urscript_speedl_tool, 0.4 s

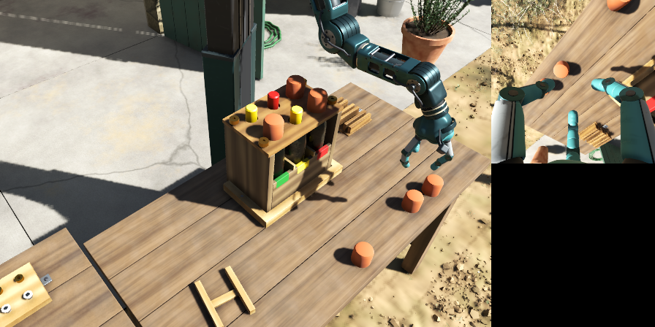R 478 823 817, -3 100 -1, -82 -2 58, 68, tips 0 -42 153, 36 21 153, -37 21 153. Base. Camera 1037, 0 72 70, 100 0 0

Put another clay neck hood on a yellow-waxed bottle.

speedl(in_tool([-0.048, -0.052, 0.049, 0.02, -0.05, -0.06]), a=5)
rq_move(137)
set_thumb([0.000, 0.000, 0.000])
set_index([0.000, 0.000, 0.000])
set_middle([0.000, 0.000, 0.000])
set_base([0.000, 0.000, 0.000])
